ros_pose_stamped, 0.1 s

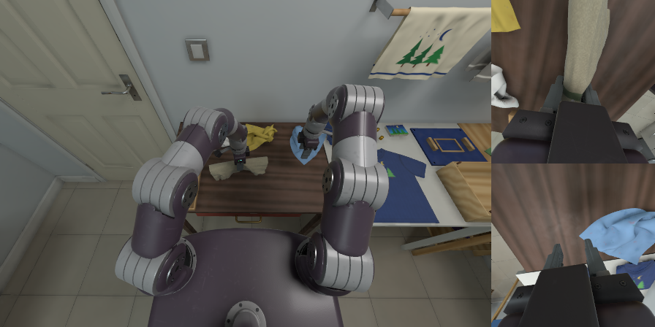R 524 -259 914, 0 0 -100, 100 -2 0, 42. L 499 30 848, 1 0 -100, -99 -16 -1, 36. Base. Head 0 57. Camera 14 -1 1616, 54 0 -84, 0 -100 0
right_pose: {position: {x: 0.5242, y: -0.2594, z: 0.9140}, orientation: {x: 0.713, y: 0.701, z: 0.000, w: 0.001}}
right_gripper: {position: 0.0420}
left_pose: {position: {x: 0.4987, y: 0.0296, z: 0.8481}, orientation: {x: -0.761, y: 0.649, z: -0.006, w: 0.002}}
left_gripper: {position: 0.0358}
base: {forward: 0.0000, left: 0.0000, turn_left: 0.000}
head: {pan: 0.002, tilt: 1.001}

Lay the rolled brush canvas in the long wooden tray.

right_pose: {position: {x: 0.5243, y: -0.2595, z: 0.9139}, orientation: {x: 0.713, y: 0.701, z: 0.000, w: 0.001}}
left_pose: {position: {x: 0.4977, y: 0.0509, z: 0.8542}, orientation: {x: -0.794, y: 0.608, z: -0.005, w: 0.002}}
left_gripper: {position: 0.0333}
